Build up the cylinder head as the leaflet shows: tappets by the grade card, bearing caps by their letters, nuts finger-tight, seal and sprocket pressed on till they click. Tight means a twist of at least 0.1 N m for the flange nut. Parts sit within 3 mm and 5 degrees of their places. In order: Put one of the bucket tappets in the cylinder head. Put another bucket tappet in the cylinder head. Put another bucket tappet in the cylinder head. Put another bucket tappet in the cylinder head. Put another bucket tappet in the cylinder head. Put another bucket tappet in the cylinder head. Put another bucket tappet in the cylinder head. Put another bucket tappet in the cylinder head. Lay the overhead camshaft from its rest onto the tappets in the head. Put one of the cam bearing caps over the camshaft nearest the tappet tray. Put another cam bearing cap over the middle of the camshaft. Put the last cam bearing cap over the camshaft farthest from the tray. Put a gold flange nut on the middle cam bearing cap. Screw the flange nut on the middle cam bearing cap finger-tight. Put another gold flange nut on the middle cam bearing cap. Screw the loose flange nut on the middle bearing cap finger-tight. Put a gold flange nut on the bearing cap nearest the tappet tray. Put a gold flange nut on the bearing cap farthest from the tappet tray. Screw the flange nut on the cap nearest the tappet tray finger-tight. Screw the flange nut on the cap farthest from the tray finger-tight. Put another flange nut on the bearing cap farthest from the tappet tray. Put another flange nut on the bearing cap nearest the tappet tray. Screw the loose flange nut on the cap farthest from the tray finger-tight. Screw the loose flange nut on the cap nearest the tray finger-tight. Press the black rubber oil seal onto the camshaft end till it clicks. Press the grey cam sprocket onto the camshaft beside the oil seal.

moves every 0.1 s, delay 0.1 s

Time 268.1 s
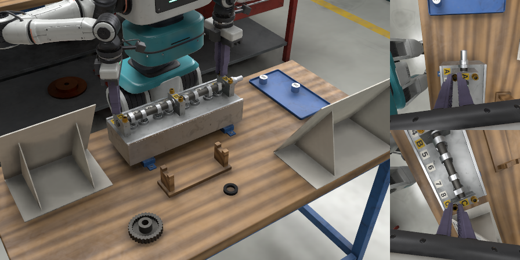C538 R442707537499600500493500400012e369649550 L522707589500600500555500417012e583646632

R502500500500557499500 L500501500500556500500
R502500499500557499500 L500501500500556500500
R502500499499556499500 L500501500500556500500
R502500499499556500500 L500501500500556501500e499500500
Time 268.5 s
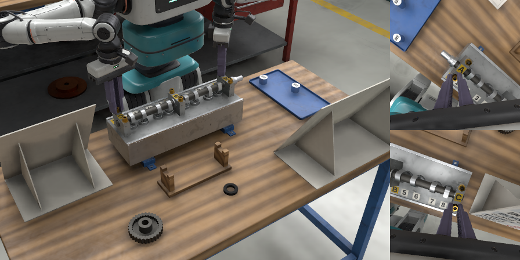C538 R442707537499600501421500439012e369649550 L522707589500600500475500403012e583648632

R502500499500557500500 L500501500500556501500
R501500499500557499500 L500501500500556500500
R501500499499557499500 L500501500500556500500
R501500499499557500500 L500501500500556500500
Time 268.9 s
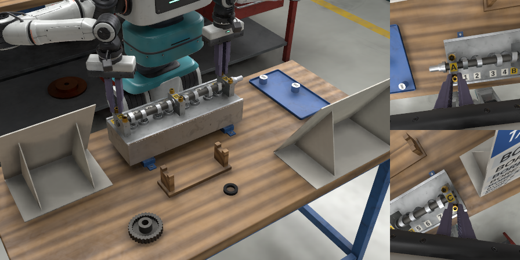C538 R442707538500600501402500518012e369649550 L522707589500600500411500454012e583649632

R501500499500556500500 L500501500500556500500
R501500499500555500500 L500501500500555500500
R500500499500550500500 L500501500500549500500
R500500499500541500511 L500501500500540500511e500499499
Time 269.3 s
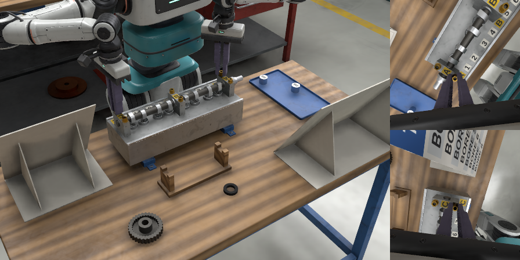C538 R442707537500600500448500586012e369649550 L522707589500600500407500536012e582651632

R500500499500524500500 L500501500500524500500
hold
hold
hold
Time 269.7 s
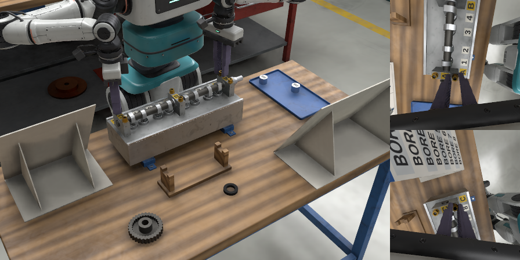C538 R442707537500600500485500599012e369649550 L522707589500600500427500568023e582651632

hold
R500500501500497500500 L500499500500497500500
R500500501500483500500 L500499500500483500500
R500500500500467500500 L500500500500467500500
